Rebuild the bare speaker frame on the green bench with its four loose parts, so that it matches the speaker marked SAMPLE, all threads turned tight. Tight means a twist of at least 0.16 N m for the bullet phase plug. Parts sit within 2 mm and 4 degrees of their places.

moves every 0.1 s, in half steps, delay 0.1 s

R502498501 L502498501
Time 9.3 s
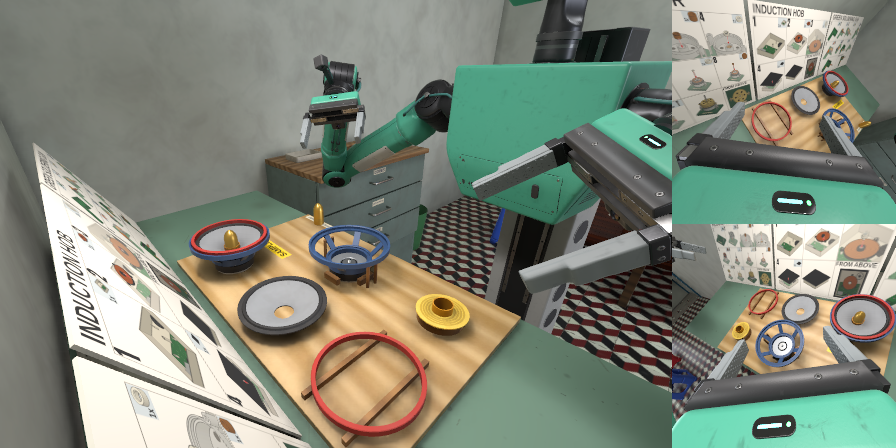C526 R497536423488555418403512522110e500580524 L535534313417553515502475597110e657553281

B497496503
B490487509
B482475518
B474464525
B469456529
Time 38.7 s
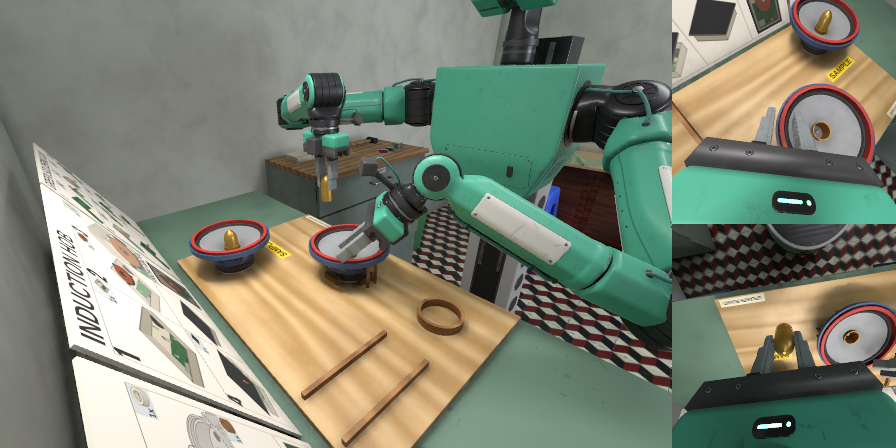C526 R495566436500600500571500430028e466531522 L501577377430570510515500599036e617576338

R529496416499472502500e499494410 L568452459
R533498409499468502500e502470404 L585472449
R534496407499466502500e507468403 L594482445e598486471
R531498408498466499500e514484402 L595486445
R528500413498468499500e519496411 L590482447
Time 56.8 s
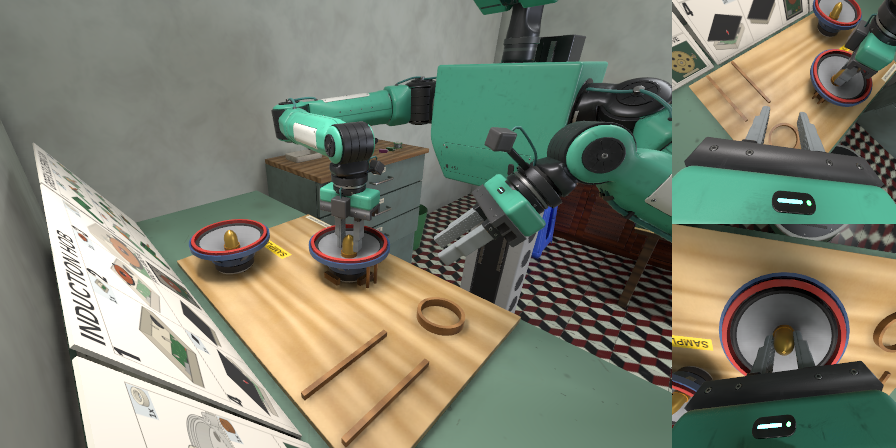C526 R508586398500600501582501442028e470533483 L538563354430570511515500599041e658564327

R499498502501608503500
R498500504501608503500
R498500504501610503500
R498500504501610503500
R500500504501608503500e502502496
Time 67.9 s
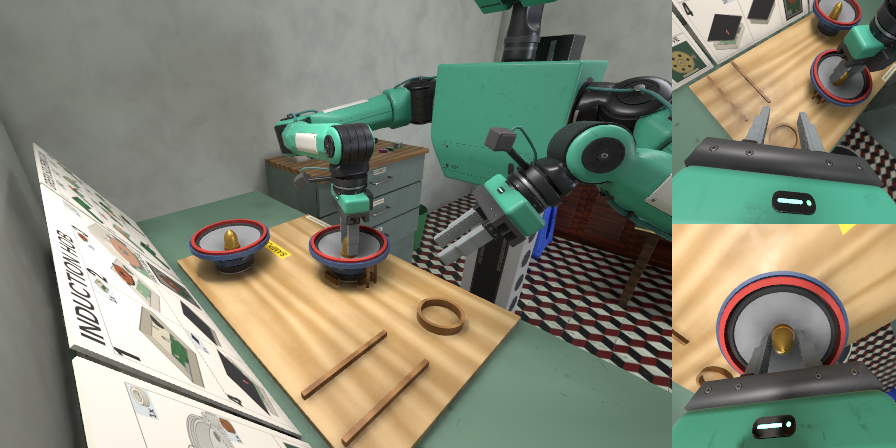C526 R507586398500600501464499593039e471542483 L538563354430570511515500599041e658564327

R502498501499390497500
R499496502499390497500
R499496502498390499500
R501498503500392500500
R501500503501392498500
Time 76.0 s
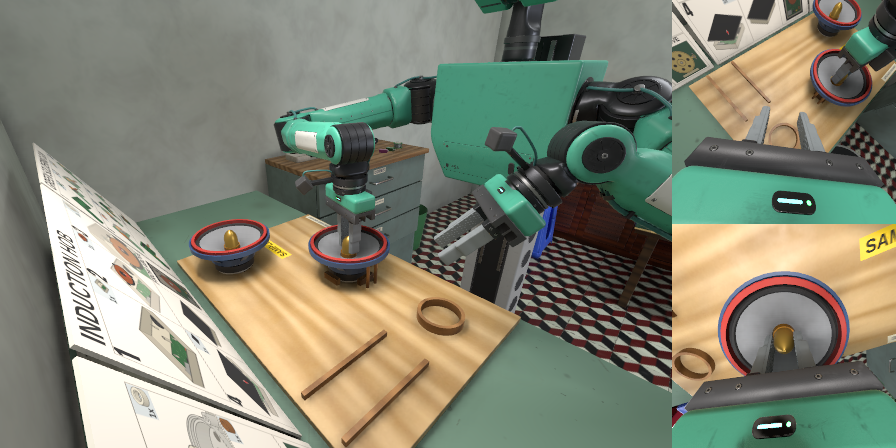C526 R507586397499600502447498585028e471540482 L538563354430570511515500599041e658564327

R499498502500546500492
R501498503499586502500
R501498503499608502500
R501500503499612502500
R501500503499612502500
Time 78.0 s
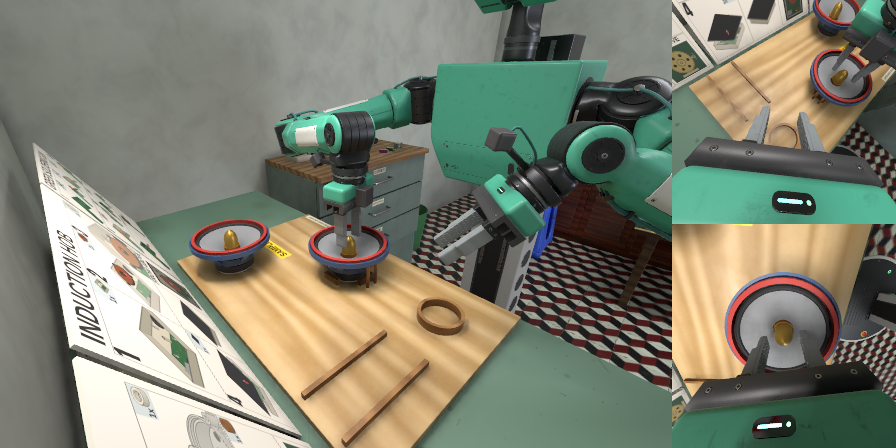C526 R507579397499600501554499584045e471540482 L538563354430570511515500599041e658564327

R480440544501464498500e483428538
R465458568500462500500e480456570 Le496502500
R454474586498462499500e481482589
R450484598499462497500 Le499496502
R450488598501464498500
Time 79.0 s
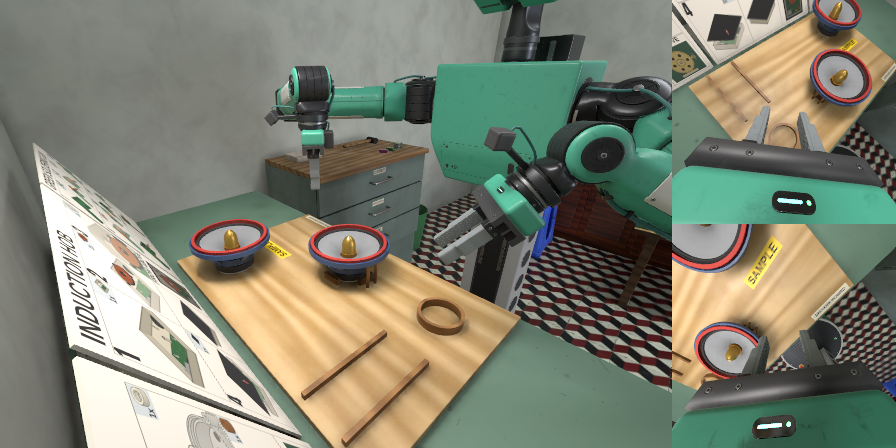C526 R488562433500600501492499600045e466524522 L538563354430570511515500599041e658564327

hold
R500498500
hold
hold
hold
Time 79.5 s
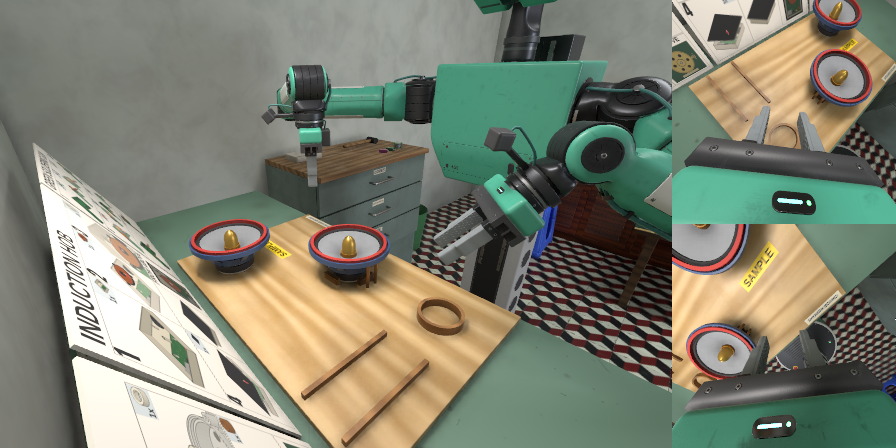C526 R486562436500600502488498599045e466524525 L538563354430570511515500599041e658564327

hold
hold
hold
hold
hold
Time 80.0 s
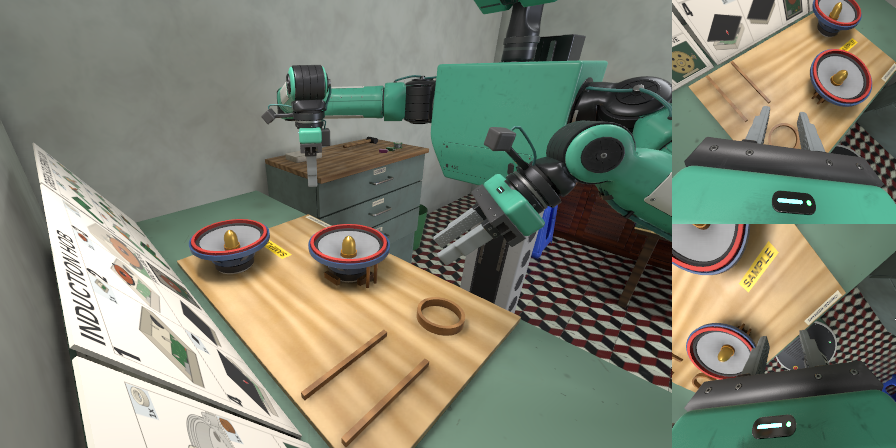C526 R486562436500600502488498599045e466524525 L538563354430570511515500599041e658564327

hold
hold
hold
hold
hold
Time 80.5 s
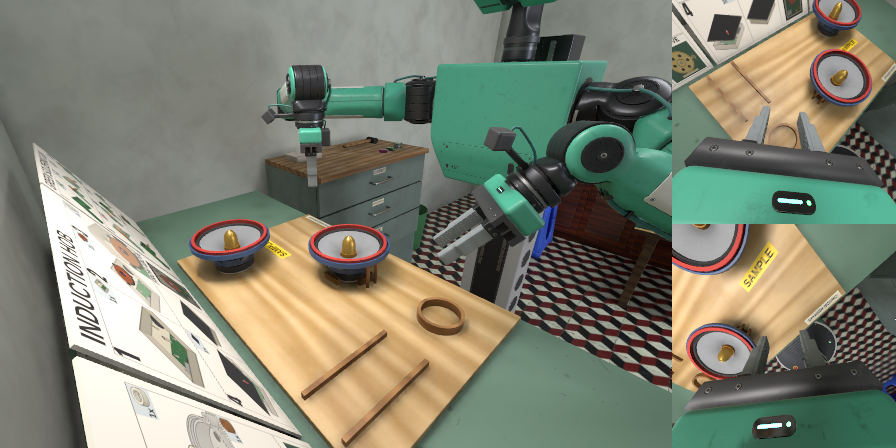C526 R486562436500600502488498599045e466524525 L538563354430570511515500599041e658564327

done
